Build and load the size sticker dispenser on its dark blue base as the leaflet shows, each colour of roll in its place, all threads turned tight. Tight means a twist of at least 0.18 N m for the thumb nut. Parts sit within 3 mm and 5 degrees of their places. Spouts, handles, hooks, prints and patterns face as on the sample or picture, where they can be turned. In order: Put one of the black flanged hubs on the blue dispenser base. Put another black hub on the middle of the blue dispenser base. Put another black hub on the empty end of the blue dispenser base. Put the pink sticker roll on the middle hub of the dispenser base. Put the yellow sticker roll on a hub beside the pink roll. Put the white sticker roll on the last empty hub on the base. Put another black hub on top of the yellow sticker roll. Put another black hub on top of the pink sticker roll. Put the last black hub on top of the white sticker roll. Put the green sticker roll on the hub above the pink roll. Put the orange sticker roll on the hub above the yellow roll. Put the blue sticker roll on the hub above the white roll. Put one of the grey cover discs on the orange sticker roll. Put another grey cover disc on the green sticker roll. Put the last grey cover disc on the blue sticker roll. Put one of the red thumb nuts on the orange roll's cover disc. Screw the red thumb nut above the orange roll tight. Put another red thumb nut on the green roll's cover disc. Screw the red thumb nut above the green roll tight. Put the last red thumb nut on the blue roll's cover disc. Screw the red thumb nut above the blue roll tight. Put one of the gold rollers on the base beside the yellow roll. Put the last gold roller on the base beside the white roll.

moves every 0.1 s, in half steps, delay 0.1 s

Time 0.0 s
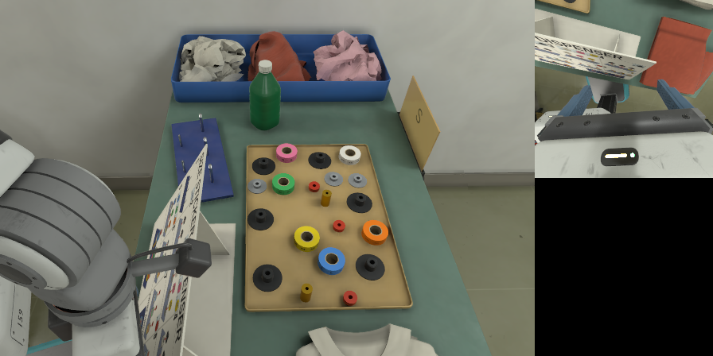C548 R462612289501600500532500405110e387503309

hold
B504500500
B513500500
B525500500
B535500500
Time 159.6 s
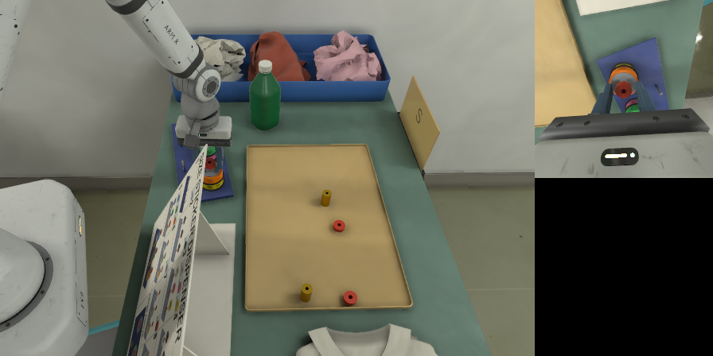C548 R467662405501600500400501494037e435524368

R500500500500388500500
R498500499500390500500
R498498499500390500500
R500498500499388502500
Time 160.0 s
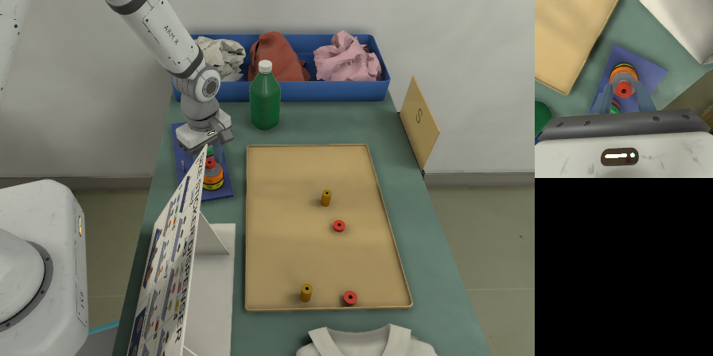C548 R467662405501600501426501432037e435524368

R500500500499388502500
R500500500500388500500
R500500500500388500500
R500498500500388500500
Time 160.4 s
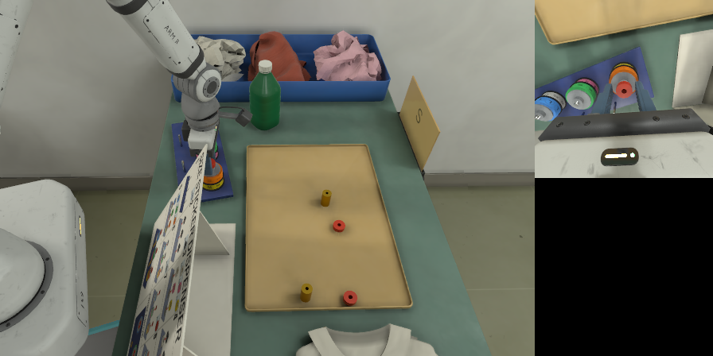C548 R467662405500600501504501400037e435524368

R500500500500390500500
R500500500500390500500
R500500500500388500500
R500500500500388500500
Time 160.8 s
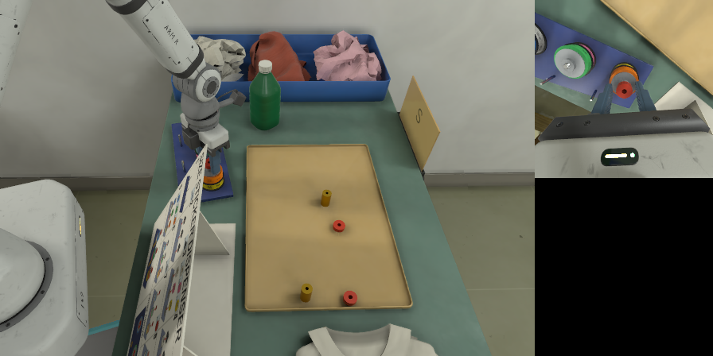C548 R467662405500600501573500431037e435524368

R500500500500412500500
R500498500500454500500
R500498500500486500500
hold
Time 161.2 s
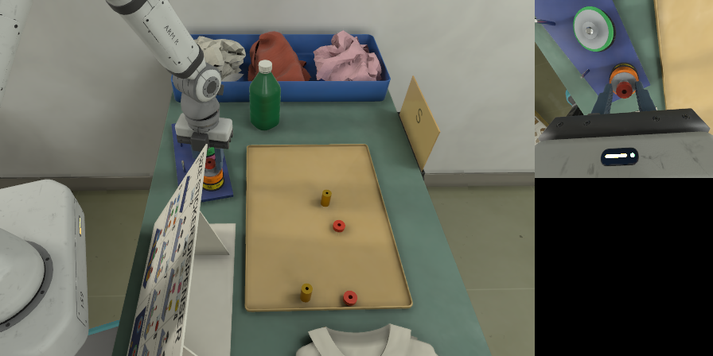C548 R467662405500600500599500484037e435524368

R500500500500500500484
R500500500
hold
hold
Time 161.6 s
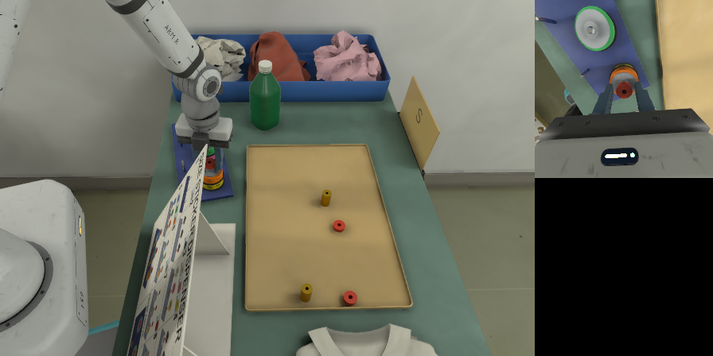C548 R467662405500600500599500485031e435524368

hold
hold
R498500499500524500500
R498500499500564500500
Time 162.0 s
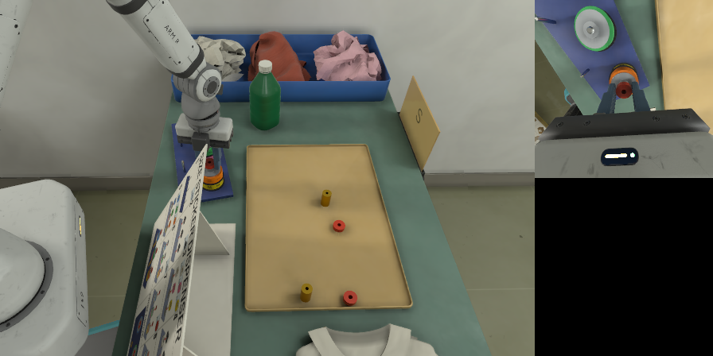C548 R467662405500600501599500484026e435524368

R498500499500598500500
R498500499500610500500
R498500499500612500500
R498500499500612500500
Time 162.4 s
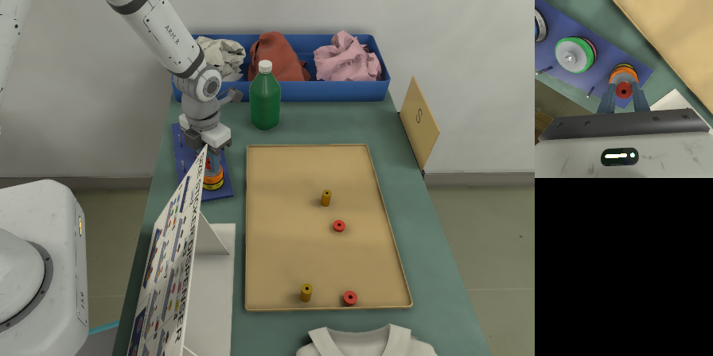C548 R467662405500600501569500427026e435524368

R498500499500612500500
R497500501500614500500
R497500501500614500500
R497500501500612500500
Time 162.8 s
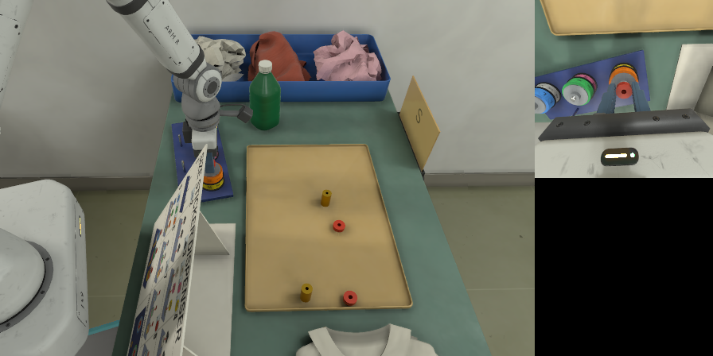C548 R467662405500600501498501400026e435524368

R497500501500612500500
R497500501500612500500
R497500501500612500500
R497500501500612500500
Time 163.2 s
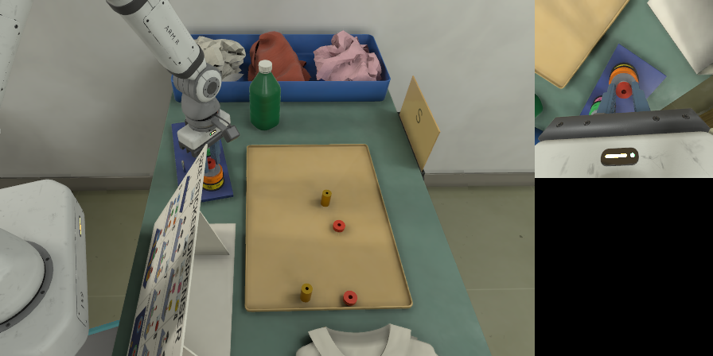C548 R467662405500600501429501430026e435524368

R499500502500614500500
R499500502500614500500
R499500502500612500500
R499500502500612500500
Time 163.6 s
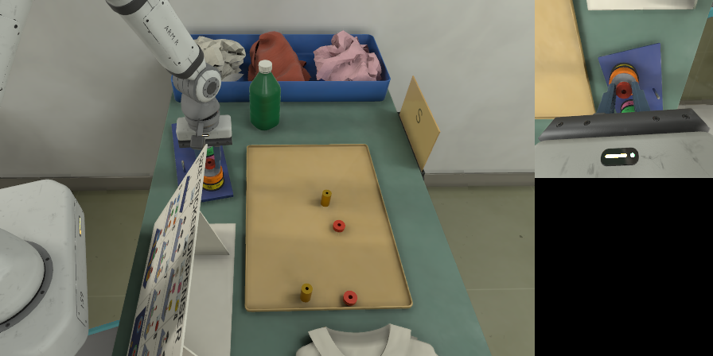C548 R467662405500600501400500491026e435524368

R499500502500590500500
R499500502500548500500
R499500502500516500500
hold
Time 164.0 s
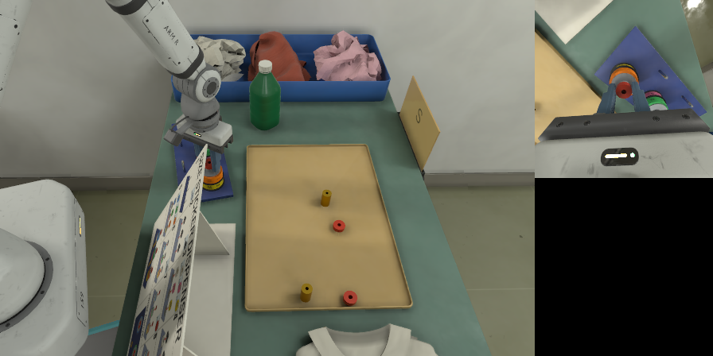C548 R467662405500600501412500547026e435524368

hold
R499500502500500500512
hold
hold
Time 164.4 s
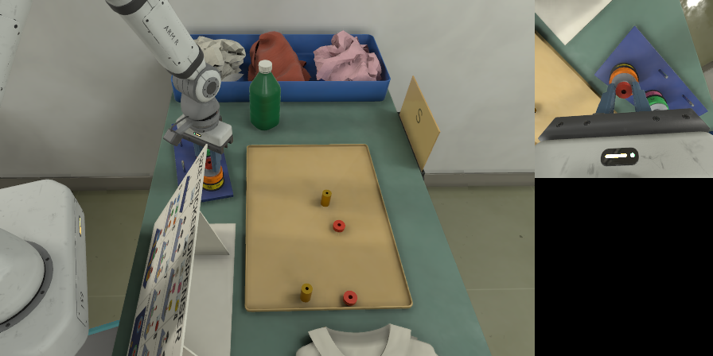C548 R467662405500600501413500549027e435524368

R500500500
R500500500500492500500
R500500500500456500500
R500500500500416500500
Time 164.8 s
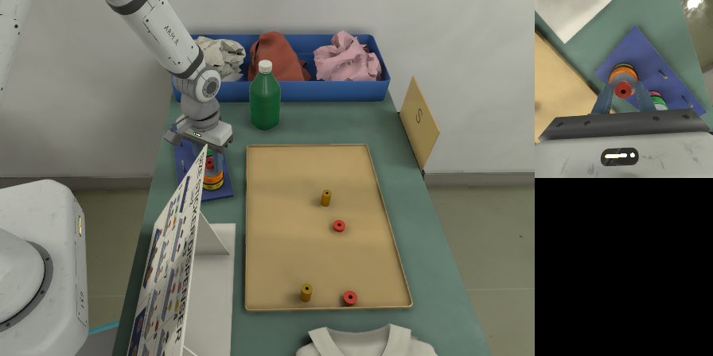C548 R467662405500600501411500545038e435524369

R500500500500394500500
R500500500500390500500
R500500500500390500500
R500500500500388500500
